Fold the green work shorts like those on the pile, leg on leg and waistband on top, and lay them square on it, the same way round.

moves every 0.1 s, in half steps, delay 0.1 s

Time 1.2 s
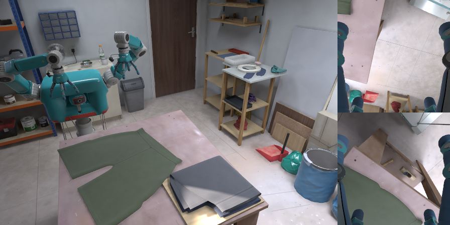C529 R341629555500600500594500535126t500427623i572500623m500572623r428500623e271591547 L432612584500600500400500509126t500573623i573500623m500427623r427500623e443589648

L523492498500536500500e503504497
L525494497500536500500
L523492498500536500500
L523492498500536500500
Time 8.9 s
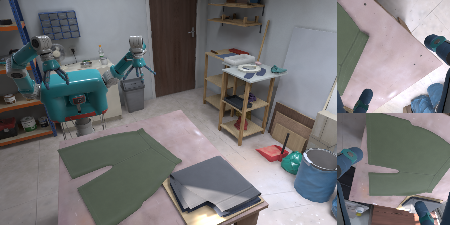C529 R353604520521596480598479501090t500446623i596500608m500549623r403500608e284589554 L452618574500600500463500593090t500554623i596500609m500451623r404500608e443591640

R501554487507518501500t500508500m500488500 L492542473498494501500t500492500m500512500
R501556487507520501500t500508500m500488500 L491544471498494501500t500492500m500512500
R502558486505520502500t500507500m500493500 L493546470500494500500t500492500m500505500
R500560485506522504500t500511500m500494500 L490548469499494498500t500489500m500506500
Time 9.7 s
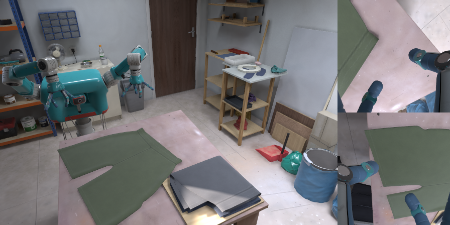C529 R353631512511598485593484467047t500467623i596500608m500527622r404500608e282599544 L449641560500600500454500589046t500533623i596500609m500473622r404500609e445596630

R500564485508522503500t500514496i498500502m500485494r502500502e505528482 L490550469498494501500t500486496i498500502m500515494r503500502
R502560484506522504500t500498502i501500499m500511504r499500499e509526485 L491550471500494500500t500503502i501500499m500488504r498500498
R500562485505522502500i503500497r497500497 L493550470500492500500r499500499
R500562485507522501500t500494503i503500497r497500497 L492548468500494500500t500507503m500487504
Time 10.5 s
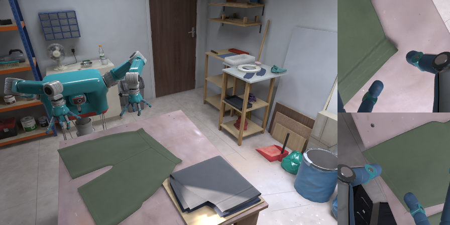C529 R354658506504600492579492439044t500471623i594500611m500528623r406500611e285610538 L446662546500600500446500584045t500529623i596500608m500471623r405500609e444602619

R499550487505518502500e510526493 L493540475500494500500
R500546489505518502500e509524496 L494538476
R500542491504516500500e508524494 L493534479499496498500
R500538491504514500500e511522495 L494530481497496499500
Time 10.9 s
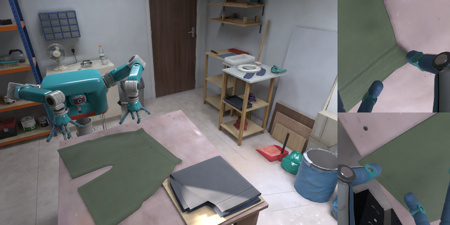C529 R354669503502600496570496429044t500471623i594500611m500529623r406500611e288616536 L445671541500600501443499582045t500529623i596500608m500471623r405500609e443607612

R500534491503512501500e513524494 L494528483498496501500
R501532493503512501500e511524495 L497524484500496500500
R499528494503510501500 L496520486500496500500
R498514496503506501500 L497510493
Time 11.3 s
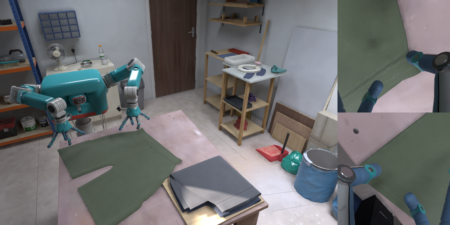C529 R354678500501600499562499422044t500471623i594500611m500529623r406500611e290623535 L444679536500600500440500580045t500529623i596500608m500471623r405500609e441611607

hold
hold
L499498503
R498500501
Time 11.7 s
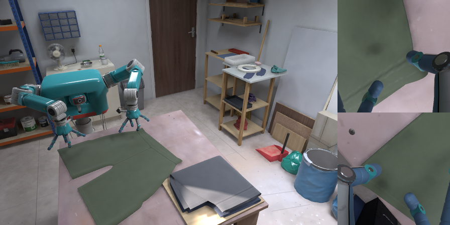C529 R354680500500600500561500421044t500471623i594500611m500529623r406500611e291623535 L444680535500600500439500579045t500529623i596500608m500471623r405500609e441611606

R499506503 L499506503
R495514504 L497516503
R496522506 L497524503e498504496
R495526504 L497526503
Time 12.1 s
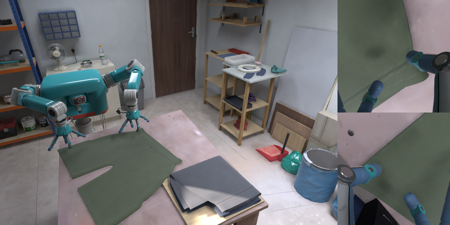C529 R354682500500600500561500421044t500471623i594500611m500529623r406500611e290624534 L443682535500600500439500579045t500529623i596500608m500471623r405500609e441612606

R494524507 L497522503
R494520505 L498520505
R497510503 L500510504
hold
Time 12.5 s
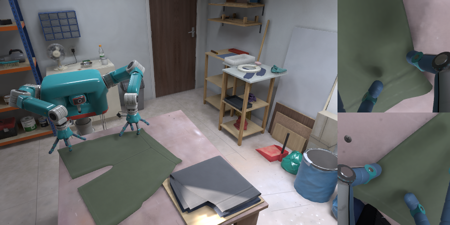C529 R353688501500600500561500421044t500471623i594500611m500529623r406500611e288626533 L443688536500600500439500579045t500529623i596500608m500471623r405500609e442613605

hold
hold
R499498503 L498498501
R499502503 L498502501
R499504503 L498504501
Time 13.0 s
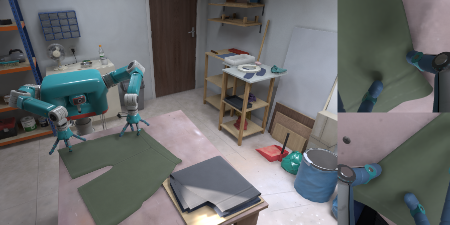C529 R353688501500600500561500421044t500471623i594500611m500529623r406500611e288626533 L443688536500600500439500579045t500529623i596500608m500471623r405500609e442613605

R500504500 L499504503
R498504501 L499504503
R499506503 L501504502
Rm500501501 L500504500
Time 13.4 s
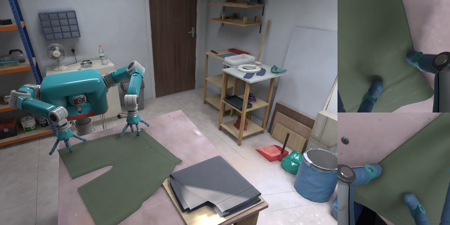C529 R353689501501600500561499421044t500471623i594500611m500528623r406500611e288627533 L443689536500600500439500579045t500529623i596500608m500471623r405500609e442614605

Rm500501501 L501506502
L501506502
Rt500499500m500502501 Lm500500501
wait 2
Rt500504500m500496500 Lt500495500m500504500r499500499
hold
Rt500504500 Lt500495500m500504500
R498504501t500504500m500496500 Lt500495500m500504500r499500500
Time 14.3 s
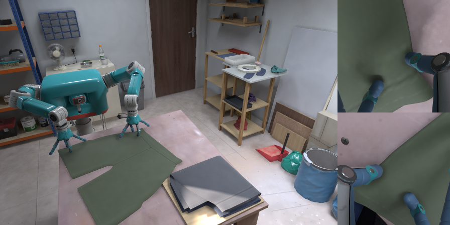C529 R353689501501600499561499421039t500474623i594500611m500527623r406500611e288627533 L443689536500600499439501579039t500526623i596500608m500473623r404500608e442614605

Rt500504500 L499504503t500495500m500504500
Rt500504500m500496500 Lt500495500m500504500
Rt500504500 Lt500495500m500504500
R499506503t500504500m500496500 Lt500495500m500504500
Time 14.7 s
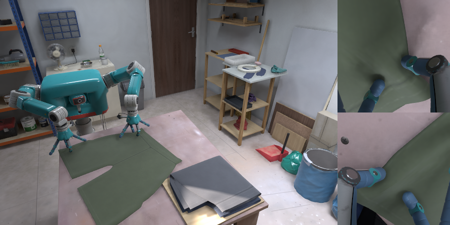C529 R353689501501600500561499421034t500478623i594500611m500525623r406500611e288627533 L443689536500600499439501579033t500521623i596500608m500474623r403500608e442614605

Rt500504500 Lt500495500m500500501
R499504503t500504501m500501501 L502506504t500495500m500499500
Rt500504501 Lt500495500
R498506501t500504500 Lt500495500
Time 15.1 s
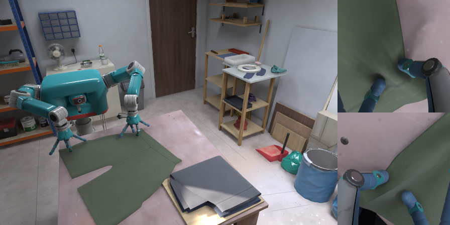C529 R353689501501600500561499421027t500483623i594500611m500524623r406500611e288627533 L443689536500600499439501579026t500515623i596500608m500475623r403500608e442614605

Rt500505500 L501506502t500495500
Rt500505500 Lt500495500
Rt500505500 Lt500495500
Rt500505500 Lt500495500
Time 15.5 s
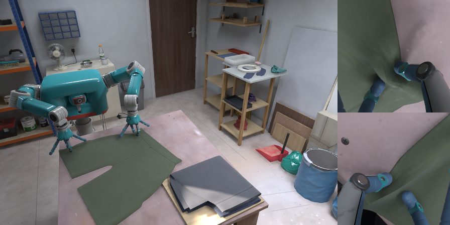C529 R353689501501600500561499421021t500490623i594500611m500524623r406500611e288627533 L443689536500600499439501579020t500508623i596500608m500475623r403500608e442614605

Rt500505500 Lt500495500
R498504501t500505500 Lt500495500
Rt500505500 Lt500495500
R500506500t500505500 Lt500497500
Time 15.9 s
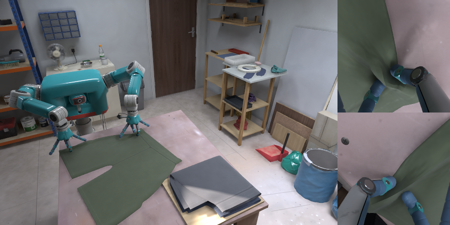C529 R353689501501600500561499421016t500495623i594500611m500524623r406500611e288627533 L443690536500600499439501579015t500503623i596500608m500475623r403500608e442614605

Rt500505500 Lt500489492i498500502m500519493r502500501
Rt500511493i501500499m500483493r499500499 Lt500478481i496500504m500535479r504500503
Rt500521482i499500501m500466480r501500501 Lt500474473i495500504m500542467r505500504
Rt500527472i496500503m500458466r504500503 Lt500477477i495500504m500537471r505500504
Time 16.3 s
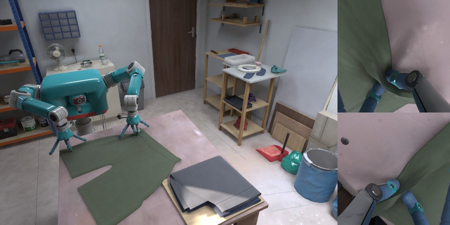C529 R353689501501600500561499421004t500504621i594500611m500521621r406500611e288627533 L443690536500600499439501579001t500495619i594500610m500481620r406500611e442614605

Rt500524476i494500504m500461469r506500504 L500504504i495500504r505500504
Rt500523477i494500504r506500504 Li495500504r505500504
R496504502i494500504r506500504 Li494500504r506500504
Ri494500504r506500504 Li494500504r506500504
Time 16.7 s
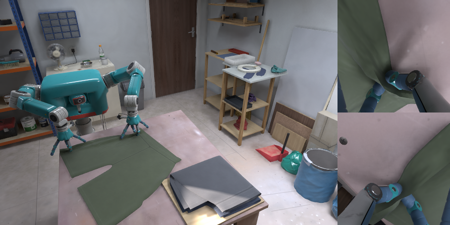C529 R353689501501600500561499421001t500505619i588500615m500520621r412500615e288627533 L443690536500600499439501580001t500495619i589500614m500481620r411500614e442614605

Ri494500503r506500503 Li494500504r506500504
R496506502i494500503r506500503 L502506504i494500503r506500503
Ri494500503r506500503 Lr505500503
Ri495500503r505500503 Li497500502
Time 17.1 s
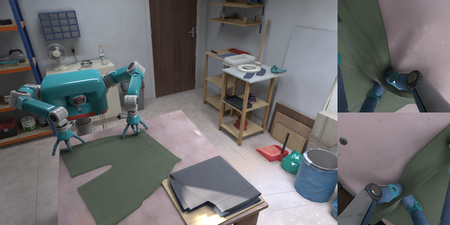C529 R353689501501600500561499421001t500505619i581500619m500520621r419500619e288627533 L443690536500600499439501580001t500495619i583500619m500481620r418500619e442614605

R498506501i495500502r504500502 Li495500502r504500502
Li496500502r502500501
Li498500501
Li497500501r501500500
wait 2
Lr501500500
hold
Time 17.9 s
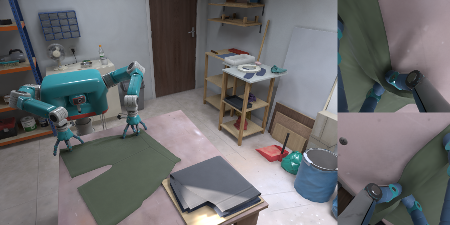C529 R353689501501600500561499421001t500505619i576500621m500520621r425500622e288627533 L443690536500600499439501580001t500495619i577500621m500481620r424500621e442614605

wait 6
R499494503 L502496504
R499482503 L502488504504498500500
R501470502 L501480502
R502462504 L499474503503500501500
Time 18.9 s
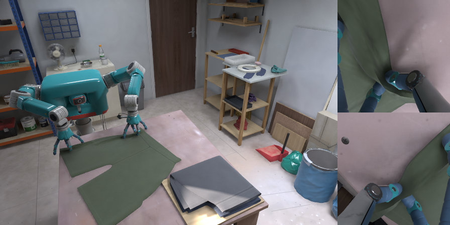C529 R353686501500600500561500421001t500505619i575500621m500520621r425500622e289626533 L443689536500600501439499579000t500495619i577500621m500481620r424500621e442614605

R503458503499500503500 L499474503
R507458501 L502476504
R511454500 L502476505
R513450499500502500500 L503474507
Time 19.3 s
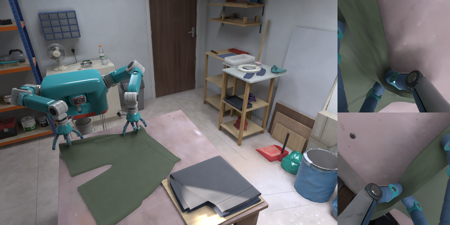C529 R355679501499600500561500421001t500505619i575500621m500520621r425500622e291624535 L443684536500600502439499579000t500495619i576500621m500481620r424500621e441613605

R517446499 L506474508
R520446495 L509476511
R523448496 L508478514500502500500
R523452496 L509478516
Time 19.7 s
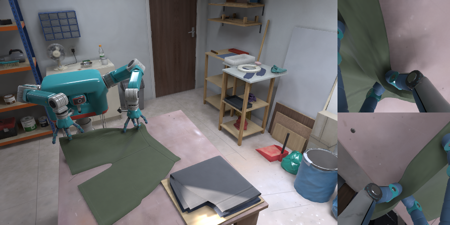C529 R359668500499600500560501420001t500505619i575500621m500520621r425500622e297622539 L445680538500600501439499579000t500495619i576500621m500481620r424500621e442611607

R520460500 L508482518
R514474502 L507488516
R505486502 L505492511
hold
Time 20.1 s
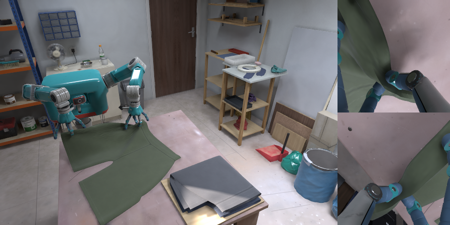C529 R363661500499600500561501420001t500505619i575500621m500520621r425500622e310624547 L447677541499600501440499580000t500495619i576500621m500481620r424500621e443609611

hold
R501492506500502500500 L499496507
R507484515500504500500 L503496516500502500500
R508478523 L503494527e508488523
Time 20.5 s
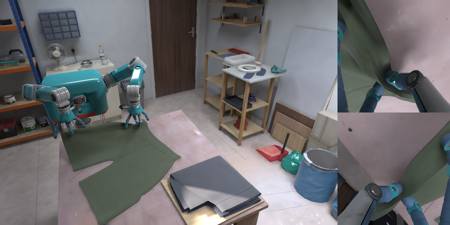C529 R363661501499600500560501420001t500505619i575500621m500520621r425500622e311624548 L447677542499600502440498580000t500495619i576500621m500481620r424500621e444609612

R503480531500502500500 L501492532499504498500e509484529
R496484539499504498500 L499492536e512486532
R493488547 L498494538500502500500e513490534
R492488550500502500500 L498494540
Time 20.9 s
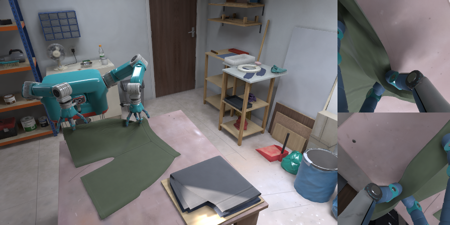C529 R363657507500600500558500418001t500505619i575500621m500520621r425500622e304618545 L447676548500600501442499581000t500495619i576500621m500481620r424500621e446606617

R491490552 L497494541500502500500
R488490551500502500500 L496494539500504500500
R488492551 L494496540e521506537
R487494550500502500500e471490489 L495496537e520510535
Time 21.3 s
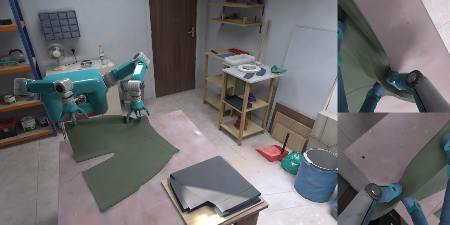C529 R361656519499600499557500418001t500505619i575500621m500520621r425500622e293611541 L446675557500600501443499582000t500495619i576500621m500481620r424500621e450605627

R490496546502502499500e476494491 L498496534500502500500
R491498533502502499500 L497496523
L497496512
hold
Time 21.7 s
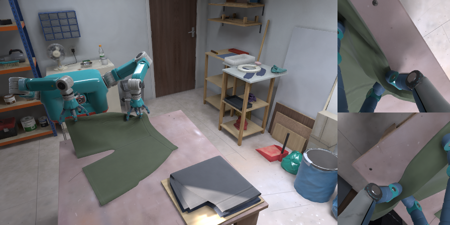C529 R360656526500600500556500417001t500505619i575500621m500520621r425500622e289609540 L445675562500600501444499583000t500495619i576500621m500481620r424500621e452606632

hold
hold
hold
R498496505 L500496504
R497496517 L499496513
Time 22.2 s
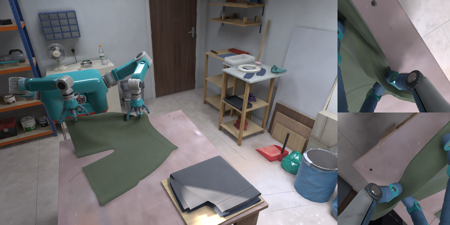C529 R360656526500600500556500417001t500505619i575500621m500520621r425500622e289610540 L446675562500600501444499583000t500495619i576500621m500481620r424500621e452606632

R495494528500502500500 L498496525500502500500
R494494540 L496494535
R493494547500504500500 L498494538500502500500
R492494550 L497494541500502500500
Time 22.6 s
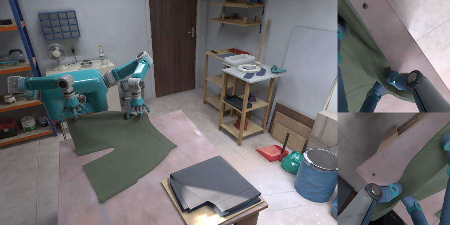C529 R359656531500600500555500417001t500505619i575500621m500520621r425500622e288608540 L445675566500600501445499583000t500495619i576500621m500481620r424500621e453606636

R491492552500504500500 L496494544500504500500
R491492557500504500500e491480509 L497494547
R491494559500504500500e492478510 L495494548499504498500
R491494559 L496494550499504498500
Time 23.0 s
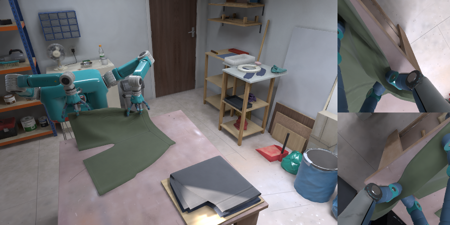C529 R357655543500600500552500415001t500505619i575500621m500520621r425500622e285604542 L444675576500600501447499585000t500495619i576500621m500481620r424500621e456608647

R491494559500504500500 L495494548500504500500
R491494557 L496494546
R492494554500504500500 L496494546500504500500
R492494550 L497494543
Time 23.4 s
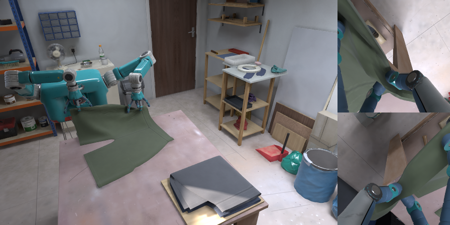C529 R356654555500600500550500414001t500505619i575500621m500520621r425500622e285601544 L444674586500600501449500586000t500495619i576500621m500481620r424500621e458611657

R493494547502502499500 L498496538500502500500
R493494543500502500500 L498496534500502500500
R494494536500502500500 L496496530
R496496521500502500500e500490509 L497496519500502500500
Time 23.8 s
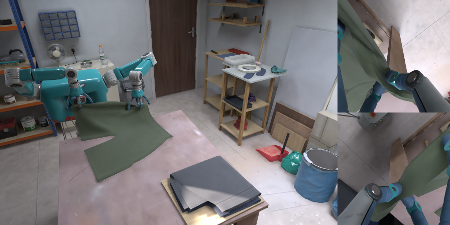C529 R355654564500600500549500413001t500505619i575500621m500520621r425500622e285599545 L443674593500600500451500587000t500495619i576500621m500481620r424500621e459614663

R497496508
R498496501
hold
hold
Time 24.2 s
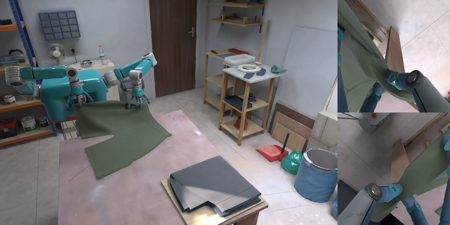C529 R354653567500600500548500412001t500505619i575500621m500520621r425500622e285597546 L443673595500600500451500587000t500495619i576500621m500481620r424500621e459616666

hold
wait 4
R505486491497500497500 L503488497
R511474482494500496500 L507478490
R513464476491500495500 L508474488
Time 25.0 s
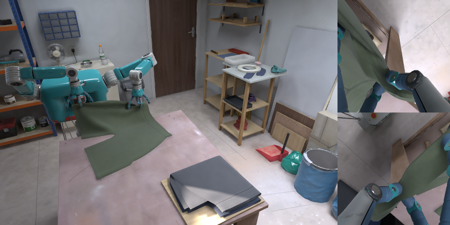C529 R355653566500600499548499412001t500505619i575500621m500520621r425500622e285597546 L443673595500600500451500587000t500495619i576500621m500481620r424500621e459616665

R516464473489498494500 L509472487500498500500e495482489
R519462469486498493500 L510470484
R520462467485498491500 L511470482
R522462461485500491500 L514472478
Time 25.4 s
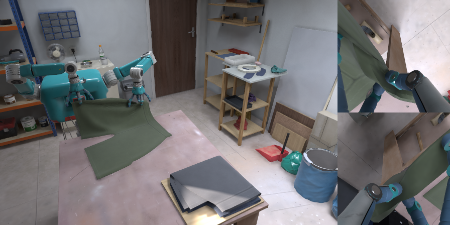C529 R359645558505599490549489414001t500505619i575500621m500520621r425500622e286595549 L446667591500600500451499587000t500495619i576500621m500481620r424500621e458611661

R523464459485500491500 L515472476499498498500
R524466456485498491500 L515474476
R526470455485498491500 L517476475
R529474452488500492500e515498509 L520478471
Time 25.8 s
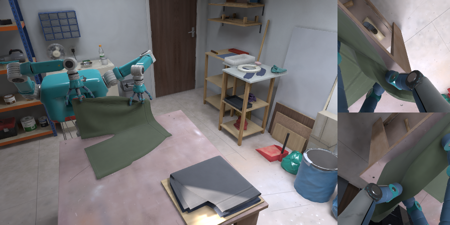C529 R364638550511598481549478415001t500505619i575500621m500520621r425500622e287594550 L448662586500600500450500587000t500495619i576500621m500481620r424500621e457609658

R530476449490500493500e519502509 L519480469
R530476449491500495500e523506507 L518480468
R530478449491500495500e525510506 L519482465
R530480449491500495500e527510507 L519482465
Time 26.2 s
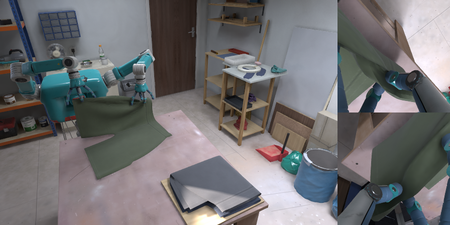C529 R370634539515595474548470418001t500505619i575500621m500520621r425500622e291594552 L453658580500600501450500586000t500495619i576500621m500481620r424500621e456606651

R528482450493500494500 L520484467498500501500
R529484452494500496500 L520486467
R528486455492500497500 L519488469
R527488457492500497500 L517490470
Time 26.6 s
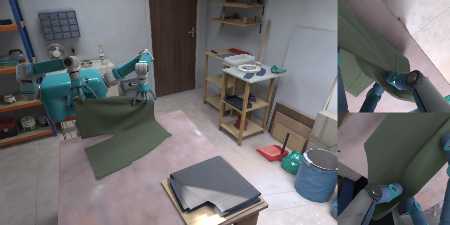C529 R377630528518593469547464419001t500505619i575500621m500520621r425500622e297597553 L457655572500600500450500586000t500495619i576500621m500481620r424500621e454604644

R523490459493502494500 L517492470
R520494462494502496500 L516494473e490494467
R518496468495500498500 L514494478
R510496482 L508496488
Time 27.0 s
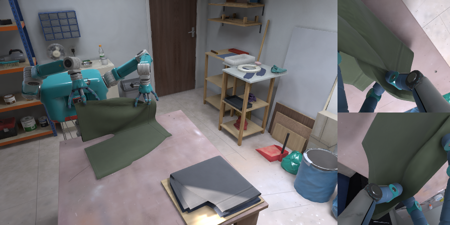C529 R382629518520591465546460421001t500505619i575500621m500520621r425500622e305602556 L461654565500600500450500586000t500495619i576500621m500481620r424500621e452603637

hold
hold
R499496503499500498500
hold
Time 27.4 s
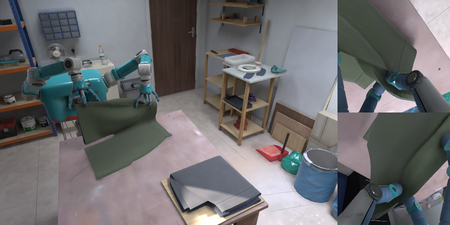C529 R383629516521591464546459421001t500505619i575500621m500520621r425500622e308603557 L462654563500600500450500586000t500495619i576500621m500481620r424500621e452603635

hold
hold
hold
hold
